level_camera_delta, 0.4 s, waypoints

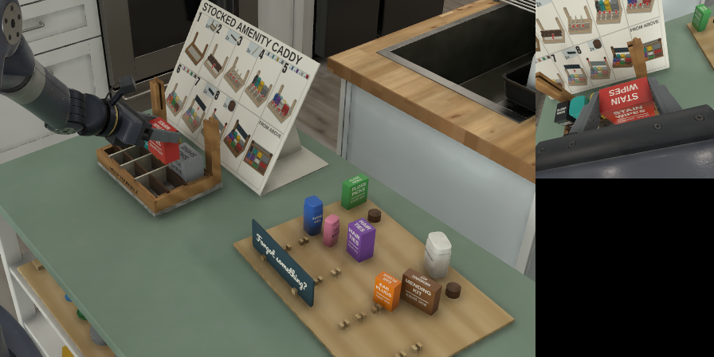R -205 798 1272, 68 50 54, 62 1 -79, 65. Base. Camera 963, 0 59 81, 100 0 0

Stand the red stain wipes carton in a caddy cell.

R501563499500500500498 B500500500
